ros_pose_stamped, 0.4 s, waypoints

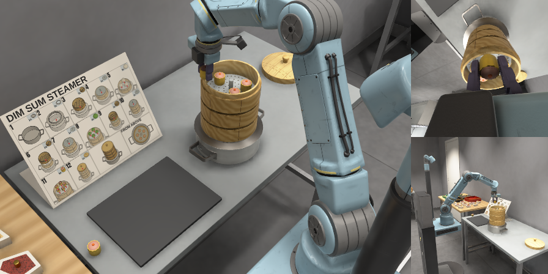R 582 -139 316, 0 1 -100, 97 -25 0, 30. Base. Camera -120 596 1085, 49 -51 -70, -72 -70 1
pose: {position: {x: 0.5816, y: -0.1386, z: 0.3164}, orientation: {x: -0.792, y: -0.611, z: -0.004, w: 0.003}}
gripper: {position: 0.0299}
base: {forward: 0.0000, left: 0.0000, turn_left: 0.000}

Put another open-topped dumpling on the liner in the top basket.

pose: {position: {x: 0.5726, y: -0.1816, z: 0.3026}, orientation: {x: -0.768, y: -0.641, z: 0.000, w: 0.003}}
gripper: {position: 0.0294}
